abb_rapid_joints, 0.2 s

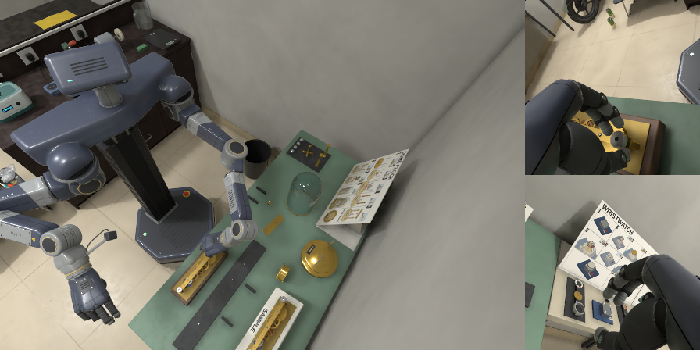R joints 105 96 -79 125 55 -53 49, 435 -421 258, 35 -21 -91, 89 -22 39, 34, tips 14 22 124, 24 71 125, 6 71 125, -10 40 66, -21 39 59. L joints -8 80 -76 33 110 -94 -97, 501 -86 92, 0 0 -100, 75 66 0, 22, tips 16 -27 125, 24 -64 125, 6 -64 124, -10 -42 56, -22 -42 51. Torso joints 534. Base. Camera 775 -260 1108, -27 46 -85, 80 59 7
T_ROB_R: MoveAbsJ [104.9,96.1,-79.2,125.5,54.6,-53.3,49.1], vmax, fine, tool0;
T_ROB_R: g_MoveTo 33.9;
T_ROB_R: Set_thumb [14.5,22.4,124.0];
T_ROB_R: Set_index [23.7,71.3,125.3];
T_ROB_R: Set_middle [6.1,71.3,124.8];
T_ROB_R: Set_ring [-10.1,39.9,66.0];
T_ROB_R: Set_little [-21.2,39.2,59.3];
T_ROB_L: MoveAbsJ [-8.4,80.4,-76.5,32.6,109.9,-94.2,-97.3], vmax, fine, tool0;
T_ROB_L: g_MoveTo 21.8;
T_ROB_L: Set_thumb [15.8,-27.3,124.6];
T_ROB_L: Set_index [23.9,-64.5,125.3];
T_ROB_L: Set_middle [6.3,-63.7,124.3];
T_ROB_L: Set_ring [-9.7,-41.7,56.1];
T_ROB_L: Set_little [-22.0,-41.6,50.7];
Set_torso [534.3];
Set_base [0.0,0.0,0.0];

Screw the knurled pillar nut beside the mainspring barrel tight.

T_ROB_R: MoveAbsJ [105.0,96.1,-79.2,125.5,54.6,-53.2,49.1], vmax, fine, tool0;
T_ROB_R: g_MoveTo 34.0;
T_ROB_R: Set_thumb [14.2,22.2,124.1];
T_ROB_R: Set_index [24.0,71.2,125.4];
T_ROB_R: Set_middle [6.2,71.4,124.8];
T_ROB_R: Set_ring [-10.2,40.0,65.9];
T_ROB_R: Set_little [-21.0,39.1,59.4];
T_ROB_L: MoveAbsJ [2.8,77.9,-78.6,51.6,108.2,-78.2,-71.7], vmax, fine, tool0;
T_ROB_L: g_MoveTo 22.9;
T_ROB_L: Set_thumb [16.0,-27.1,124.6];
T_ROB_L: Set_index [23.9,-65.0,125.3];
T_ROB_L: Set_middle [6.3,-65.2,124.8];
T_ROB_L: Set_ring [-9.7,-40.7,60.1];
T_ROB_L: Set_little [-21.5,-40.1,53.7];
Set_base [0.2,0.2,0.0];
